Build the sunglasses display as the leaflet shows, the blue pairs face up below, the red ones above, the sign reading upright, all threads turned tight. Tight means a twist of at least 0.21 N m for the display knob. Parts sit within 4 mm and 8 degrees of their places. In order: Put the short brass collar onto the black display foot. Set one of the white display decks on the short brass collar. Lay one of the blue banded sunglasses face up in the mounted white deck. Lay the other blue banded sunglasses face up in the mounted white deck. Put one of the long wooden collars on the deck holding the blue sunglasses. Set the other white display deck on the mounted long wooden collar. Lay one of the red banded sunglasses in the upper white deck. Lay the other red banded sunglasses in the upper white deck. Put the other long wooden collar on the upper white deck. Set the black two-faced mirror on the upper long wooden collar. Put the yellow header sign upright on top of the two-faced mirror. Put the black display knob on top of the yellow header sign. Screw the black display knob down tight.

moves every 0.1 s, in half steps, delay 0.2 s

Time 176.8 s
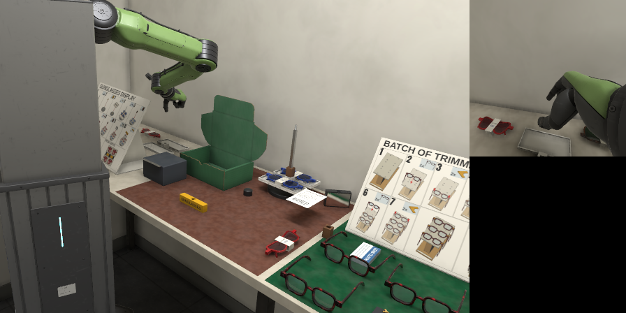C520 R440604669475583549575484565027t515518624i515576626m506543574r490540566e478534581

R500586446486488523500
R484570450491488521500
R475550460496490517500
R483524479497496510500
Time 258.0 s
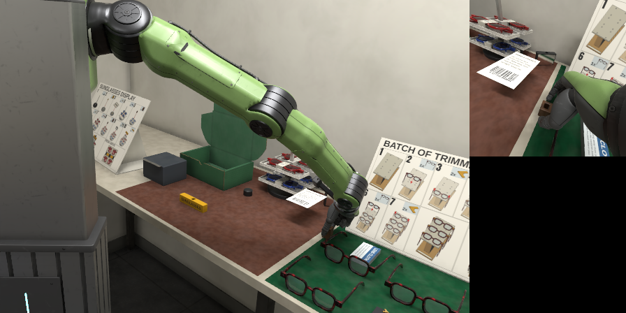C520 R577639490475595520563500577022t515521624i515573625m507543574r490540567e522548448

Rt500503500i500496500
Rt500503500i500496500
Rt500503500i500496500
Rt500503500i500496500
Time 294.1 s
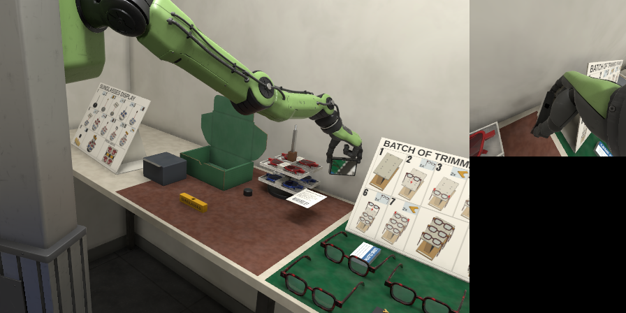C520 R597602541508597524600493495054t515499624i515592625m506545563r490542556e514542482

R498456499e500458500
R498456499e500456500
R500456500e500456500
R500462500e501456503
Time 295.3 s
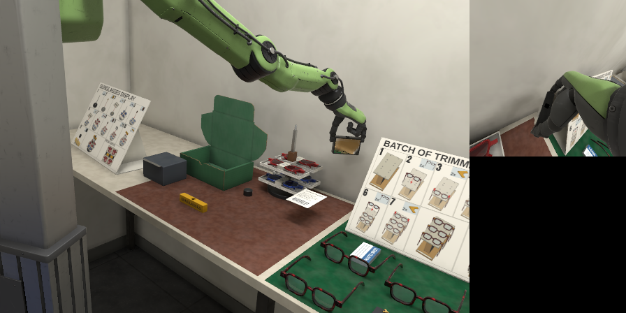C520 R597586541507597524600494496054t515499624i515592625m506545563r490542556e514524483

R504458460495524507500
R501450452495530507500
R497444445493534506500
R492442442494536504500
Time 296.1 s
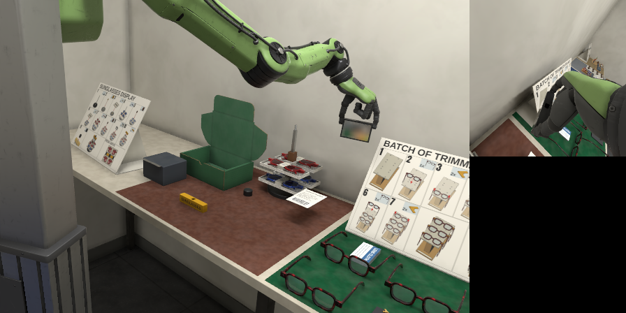C520 R596566520510599514587498451054t515499624i515592625m506545563r490542556e519524470

R502488479500516500500
hold
Rt502523500
R498498499
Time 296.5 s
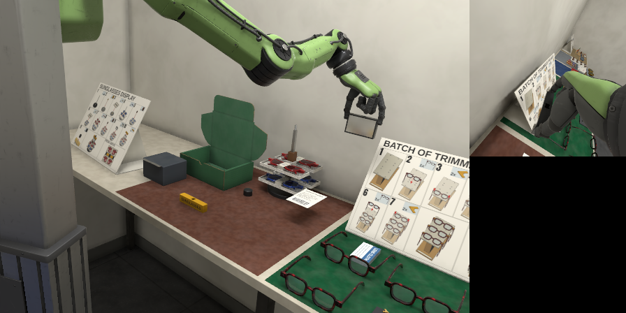C520 R596563515512598513580499440054t513499624i516593625m506545563r490543556e520523468

B500500501
B500500509
B500500523
R498498504 B500500540
B500500553
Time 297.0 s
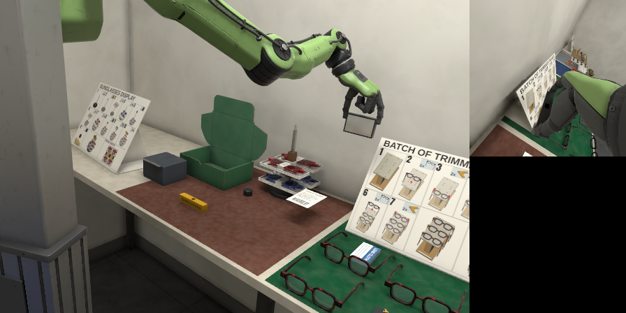C520 R595563518511599513581498441054t514499624i516593625m506545563r490543556e520523469

R495498506 B500500563
Rt503523500 B500500567
B500500568
B500500564
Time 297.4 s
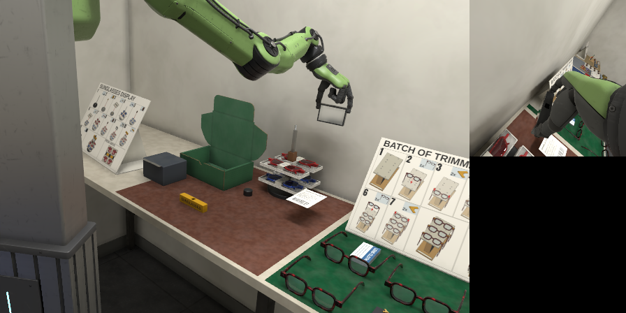C520 R577563554508599515591499458054t515499624i516592625m506545563r490543556e513523492

B500500557
B500500546
B500500532
R503500497 B500500515
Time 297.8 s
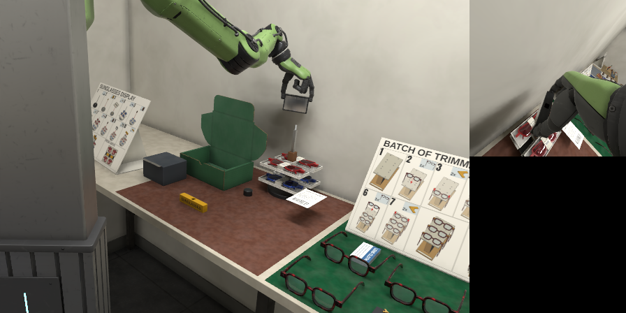C520 R557563580506599516596499474054t516499624i516592625m506545563r490543556e505523507

R504500496
hold
hold
hold
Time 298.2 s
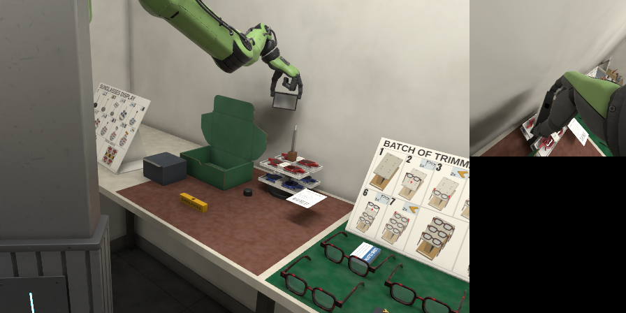C520 R551563586506599516597498478054t516499624i516592625m506545563r490543556e501523513

R497498503
hold
hold
R496506479501512499500
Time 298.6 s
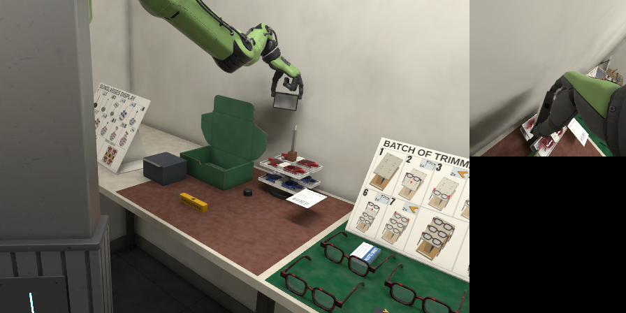C520 R552563586505599516597498477054t516499624i516592625m506545563r490543556e501523513

R496512457500526497500
R499512435497536494500
R504506422496542493500
R505504421496544490500
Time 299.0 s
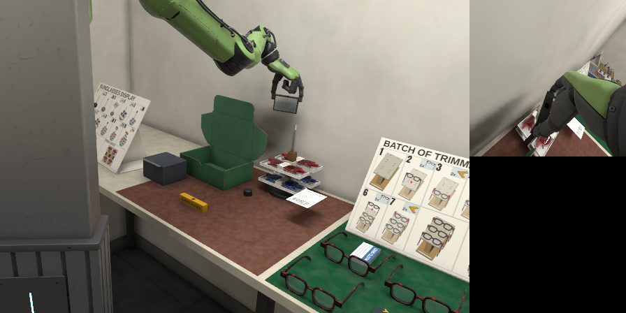C520 R551564580509598516594497465054t516499624i516592625m506545563r490543556e502525510

R508504424496544490500
R506506439497538491500
R504510458500530492500
R502506479502516496500
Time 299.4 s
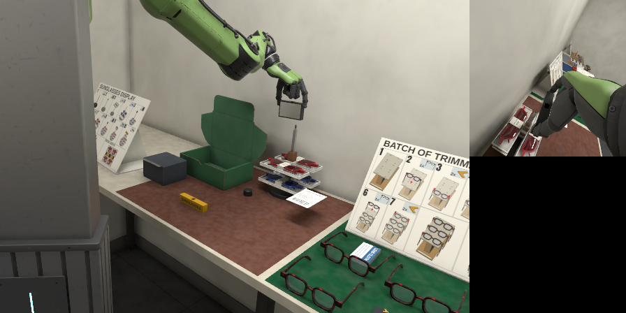C520 R553566563520598509577490437054t516499624i516592625m506545563r490543556e505526504

R502502493
hold
R499498499500500500500
R500498500
R507500507501498501500
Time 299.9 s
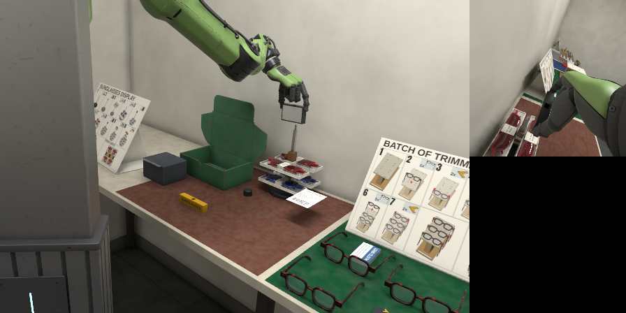C520 R554567559524597507570488429054t516499624i516592625m506545563r490543556e505527502

R514502515503498506500
R516504517504498504500t500523500
R514506517506498503500
R509504513504498502500
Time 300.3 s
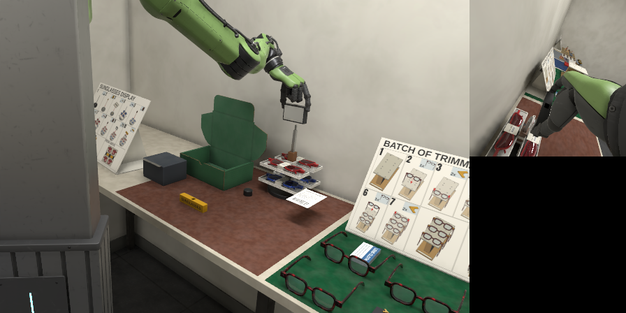C520 R556567561521597508571490430054t516499624i516592625m506545563r490543556e505526504

R507504507
R503502503501500501500
R500500500500500500500
R499498501
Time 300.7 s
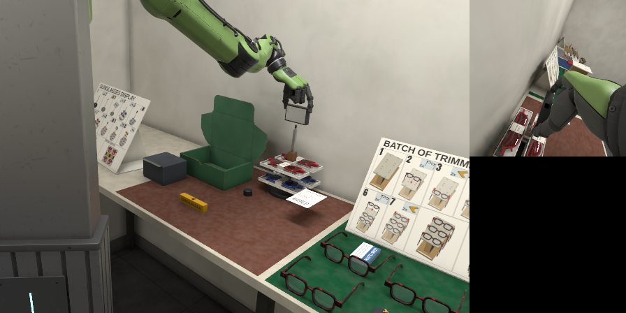C520 R558569564520597511571493430054t516499624i516592625m506545563r490543556e504525506

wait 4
R500500500
hold
R500502500
R500504500e500506500
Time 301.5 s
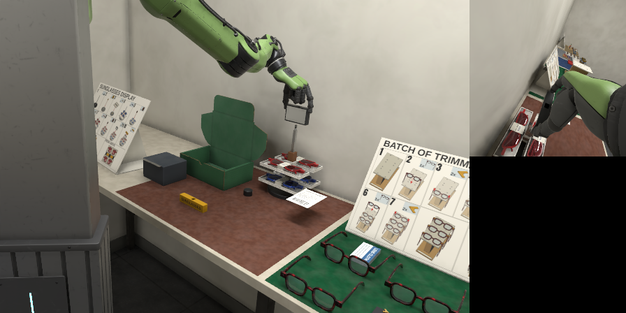C520 R558569564520597511572493431054t516499624i516592625m506545563r490543556e504525506

R497506500
R499504501
R500506500e500506500
R499508499e500510500
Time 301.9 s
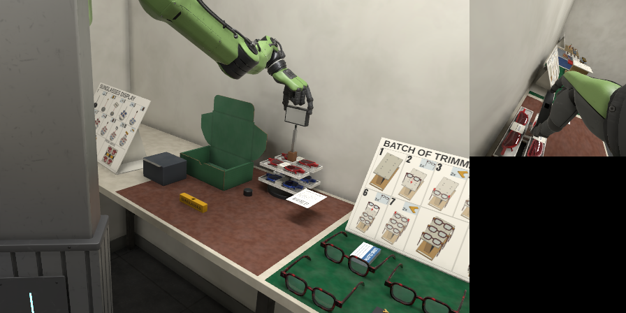C520 R558570564520597511572493431054t516499624i516592625m506545563r490543556e504526506

R497506500e500510500
R500506500e500508500
R500508500e500510500
R500508500e499510501
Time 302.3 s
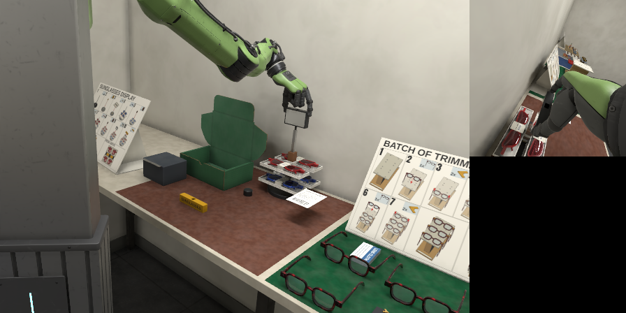C520 R558572564520597511572493431054t516499624i516592625m506545563r490543556e504528506

R499508501e499508501
R500508500e500508500
R499510499e500510500
R499510499e500510500
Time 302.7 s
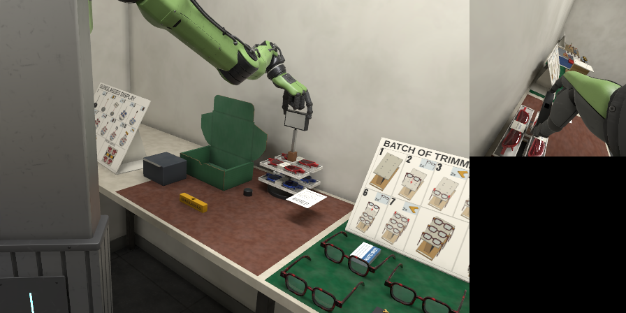C520 R559574564520597511572493431054t516499624i516592625m506545563r490543556e504530506

R499508501e499508501
R499506501e499508501
R500506500e500506500
R500506500e500506500
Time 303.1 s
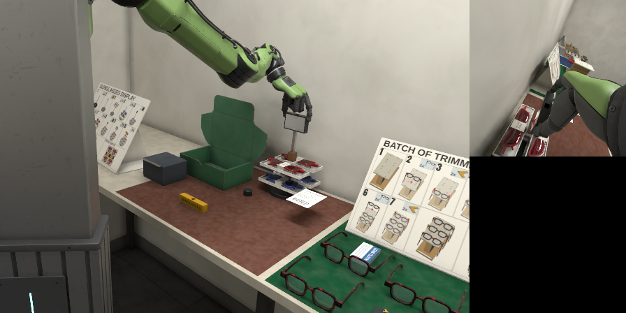C520 R558576564520597511572493431054t516499624i516592625m506545563r490543556e504532506

R499506499
R499504499
hold
R500502500
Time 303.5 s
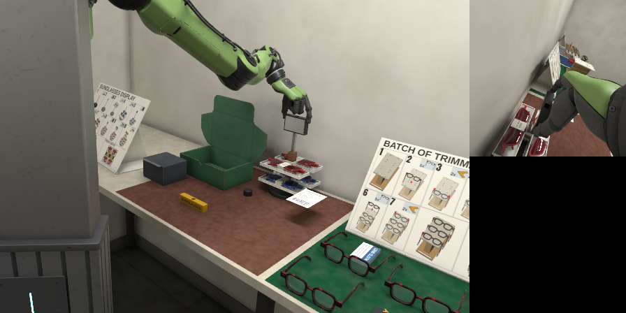C520 R558578564520597511572493431054t516499624i516592625m506545563r490543556e504534506

hold
hold
hold
R499502499e500508500
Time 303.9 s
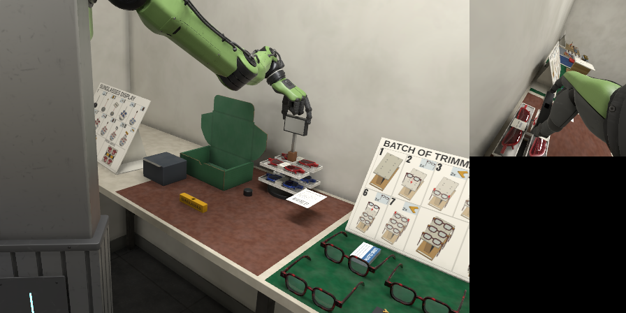C520 R558578564520597511572494431054t516499624i516592625m506545563r490543556e504534506

R499514499e500520500
R500530500e500532500
R500544500e499540501
R500552500e497544500
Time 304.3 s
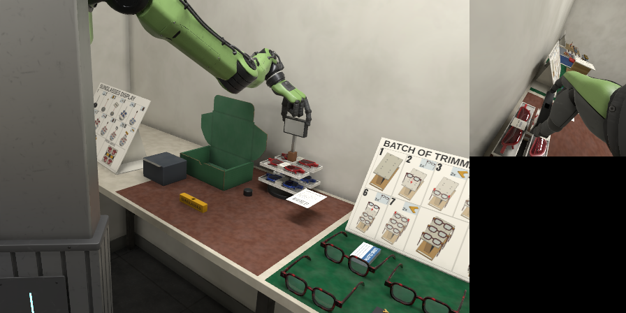C520 R558580564520597511572493430054t516499624i516592625m506545563r490543556e504536506

R500550500e497544500
R499544499e500544500
R499532499e503540500
R500516500e503526500
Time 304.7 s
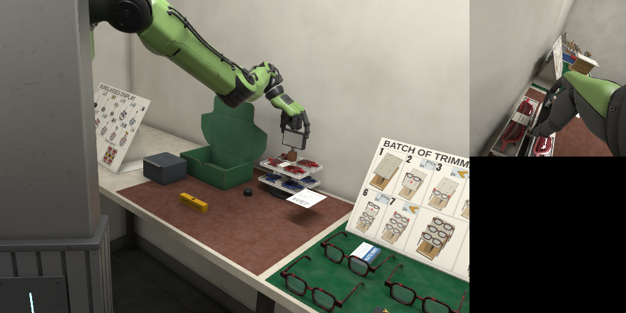C520 R559592564520597511572494431054t516499624i516592625m506545563r490543556e504545506

hold
hold
hold
hold
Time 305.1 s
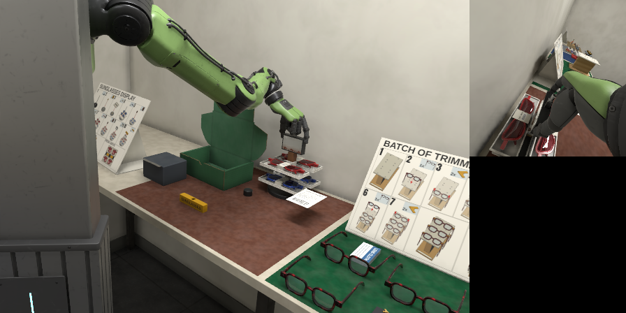C520 R559595564520597511572493430054t516499624i516592625m506545563r490543556e504551506

Rt501521501i500480500
Rt501509501i500491501
Rt500499500i501500500
Rt500499500i501502500
Rt499498500i500503500
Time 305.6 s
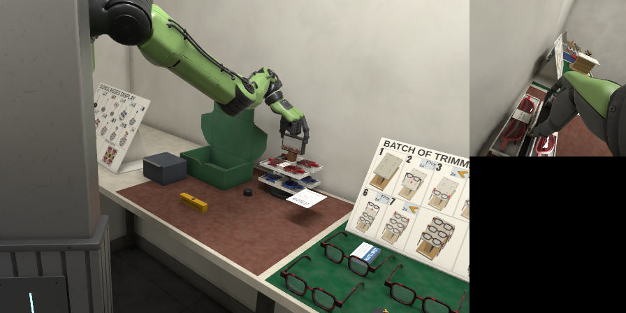C520 R559595564520597511572493430055t516498624i515593625m506545563r490543556e504551506

Rt500497500i500504500
Rt500494500i500507500m500499504r500499503
Rt500496500m500498507r500498506
Rm500498508r500497507
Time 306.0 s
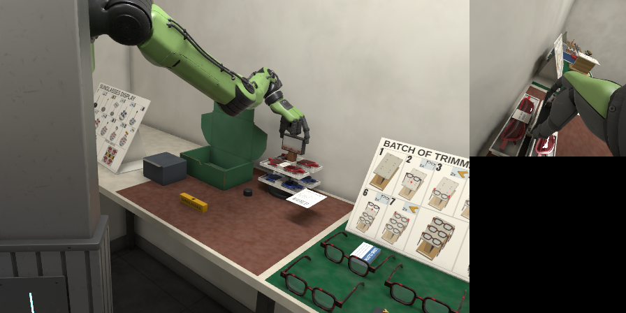C520 R559595564520597511572493431060t515496624i516596625m506545563r490543556e504551506

Rm500500506r500499506
Rm500501504r500499504
Rm500501503
Ri499500500
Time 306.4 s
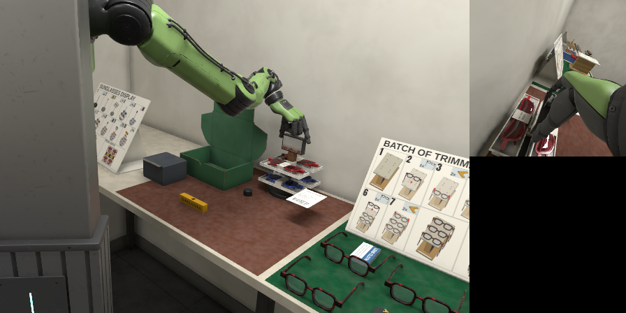C520 R559595564520597511572493431066t515492624i516602625m506543571r490540563e504551506

Rr500500501
hold
Rt500502500i500498500
R493478498497496497500t499510500i500490500
R485450495496492493500t499512500i500488500
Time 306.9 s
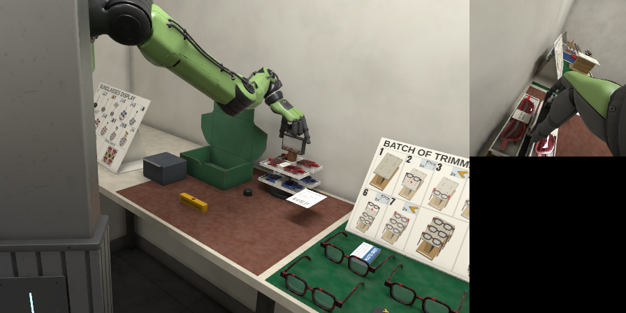C520 R559595564520597511572493431066t515492624i515602625m506544574r490540566e504551506

R476438489493482487500t500511500i500488500
R468440483491470481500t500511500i500487500
R458466482489460480500t500512500i500487500
R451496483489454483500t500511500i500488500
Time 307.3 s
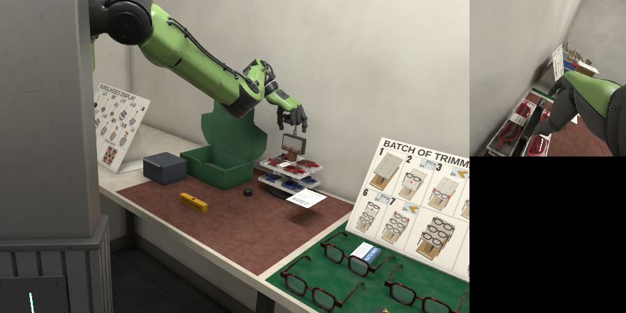C520 R555584562526596510578485439046t515505625i515588625m506544574r490540566e507551502

R447524484489450486500t500510500i500495500
R442542485489446491500t500498500i500499500
R438558484490446498500t501504499i501493499m500500499r500500499
R433568478491448503500t500503500i500498500m500500501r500501500
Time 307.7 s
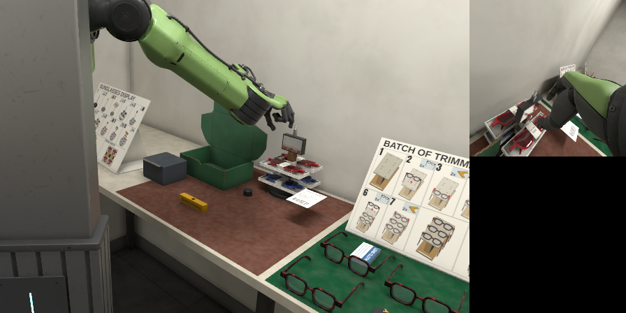C520 R544585558534593514591470472027t515518625i515575625m506544574r490540566e513552487

R426574471491448508500t500507499i500495499m500500499
R423576465491448511500t499500500i500502500m500500501
R421576459491452517500t499500500
R419574452492456521500t500499501i500502501r500499500
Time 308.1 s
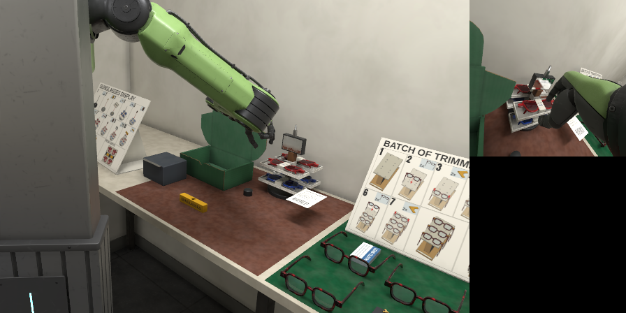C520 R529600552525595519595472513021t515521624i515571625m506544574r490541566e516552471

R417570446494460522500
R418564442494462525500
R419558437495464527500
R419554431493464528500
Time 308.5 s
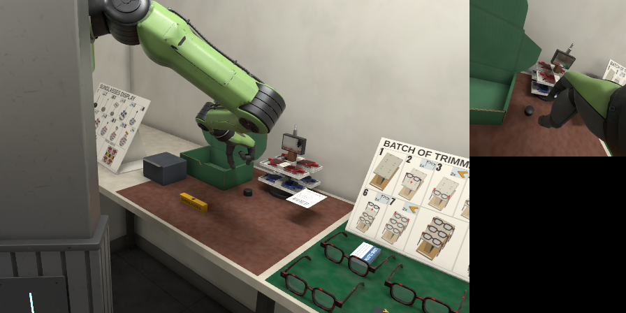C520 R511615541505598519589487545023t515520625i515573626m506544575r490540566e517548458

R419548428496466531500
R420542427498468532500
R435530440500472530500
R456520459502476526500
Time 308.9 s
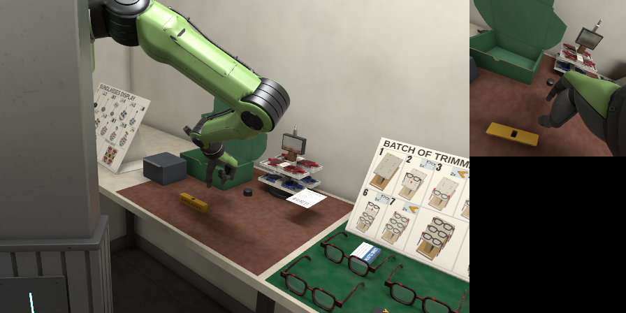C520 R493626526479597513574507567023t515520625i515573626m506544575r490540566e518544447

R477512478504486516500
R492504491501494507500
R499500499
hold
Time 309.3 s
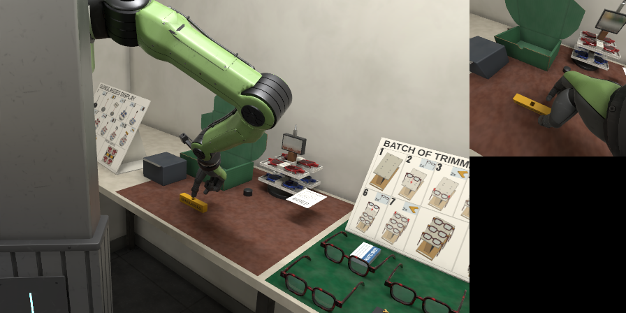C520 R483630519462592510561517577023t515520625i515573626m506544575r490540566e518540442

hold
R497506508504502502500
R491516520510502505500
R486528526514502506500
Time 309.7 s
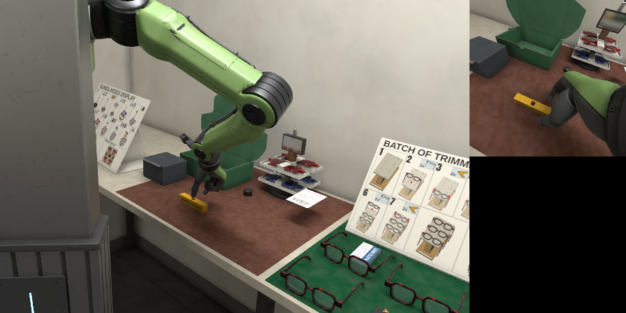C520 R483630519462592510561517577023t515520625i515573626m506544575r490540566e518540442

R482536528514504506500
R482536525513504505500
R485532517
R491524508503502500500
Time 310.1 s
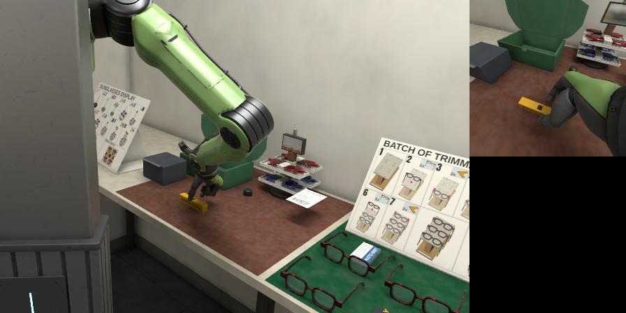C520 R479637525458588521562512577023t515520625i515573626m506544575r490540566e506555436

R494516505503500500500
R498510504
hold
hold
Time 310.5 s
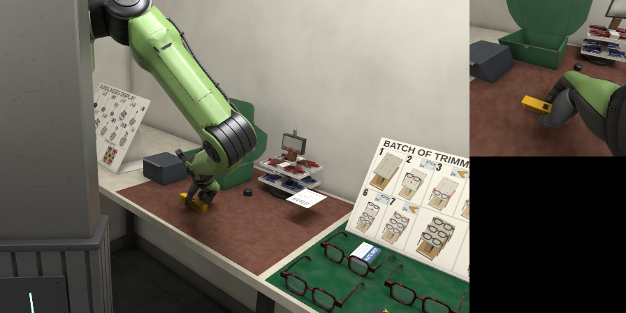C520 R478641527458588523563510577023t515520625i515573626m506544575r490540566e501560435

Rt500504500i500498500
Rt500507500i500495500
Rt500507500i500495500
Rt500507500i500494500
Rt500506500i500494500
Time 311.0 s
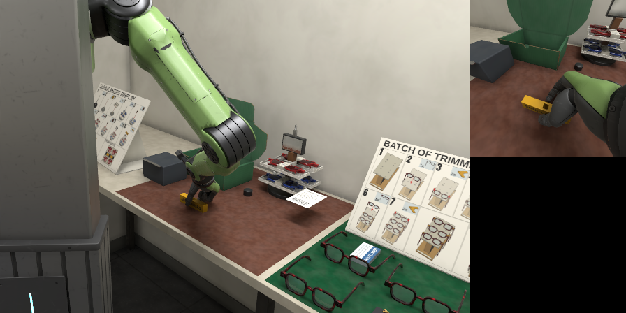C520 R478641527458588523563510577017t515525625i515570626m506544575r490540566e501560435

Rt500506500i500494500
Rt500506500i500494500
Rt500503499i500497499
Rt501510497i501490497m500500498r500501499
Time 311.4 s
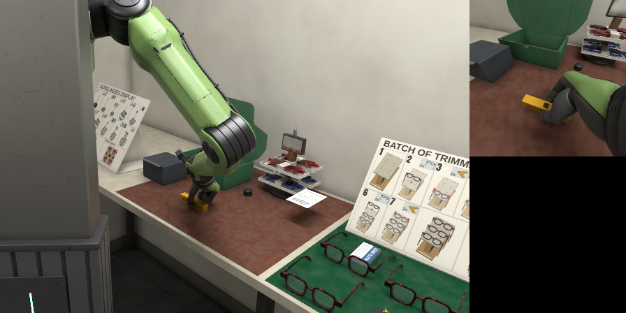C520 R478641527458588523563510577008t515531625i515564626m506544575r490540566e501560435

Rt502518493i503483494m500500497r500500497
Rt502521492i503480493m500500497
Rm500500497r500500497
Ri503479492m500500497r500500497
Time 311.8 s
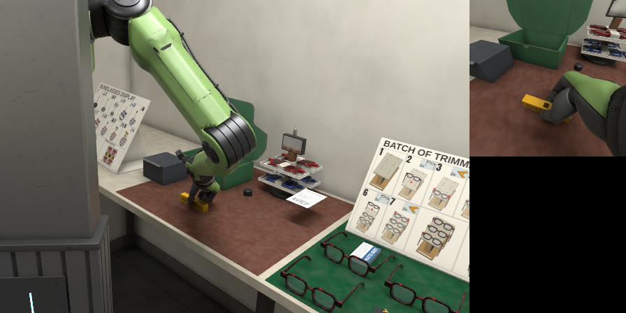C520 R478641527458588523563510577005t515533625i515563626m506544573r490540565e501560435

Rm500500497r500500497
Rm500500497r500500497
hold
R500492500m500500497r500501497e500492500
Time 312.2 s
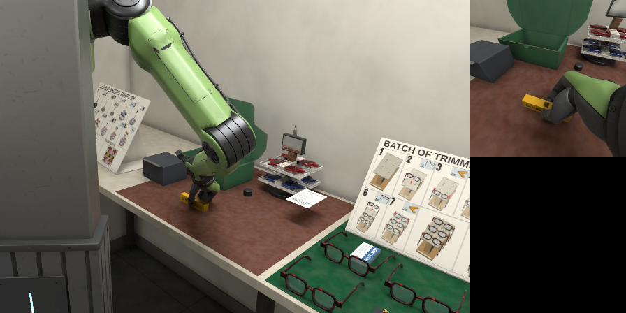C520 R478641527458588523563510577005t515534624i515563625m507544569r490540561e501560435

R500478500e500478500
R499462499t501520493m500500497e501464499
R499452499m500500497r500501499e506454500
R499450499e507452502
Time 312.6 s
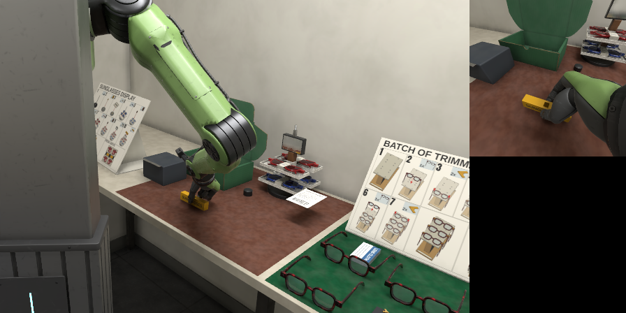C520 R478639527458588523563510577005t515534624i515563625m507544566r490541557e501558435

R500456500e503456500
R500468500m500501499r499501499e492466500
R500484500e490484498
hold
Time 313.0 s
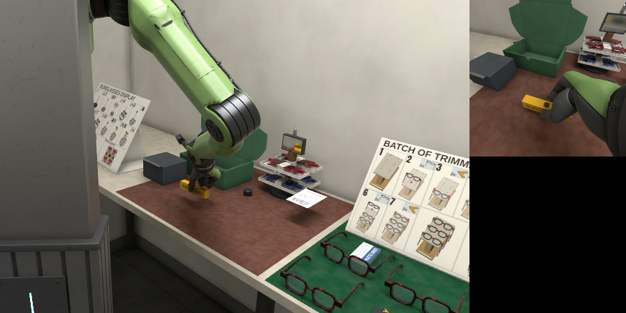C520 R478628527458588522563511577005t515534624i515563625m507544563r490542556e501546435

hold
hold
hold
R528490501501496499500
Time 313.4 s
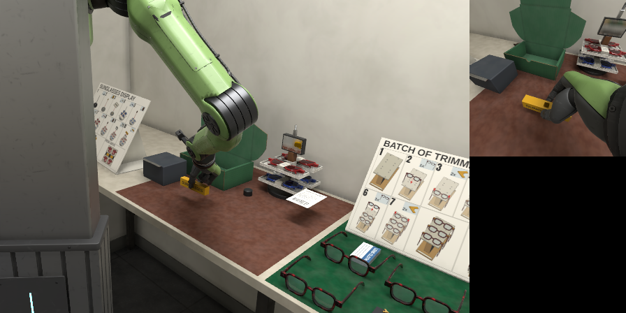C520 R478627527458588523563510577005t515534624i515563625m507545562r489543556e501546435

R558480503501492499500
R585472508501486499500
R597468519501482499500
R604466529500482500500
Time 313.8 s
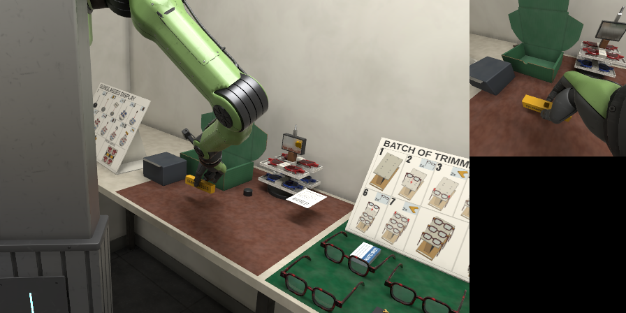C520 R484624527458588522560509579005t515534624i515563625m507545562r489543556e508540438

R602464536500484503500
R601460540500488503500
R599458538500490503500
R598454537501492501500
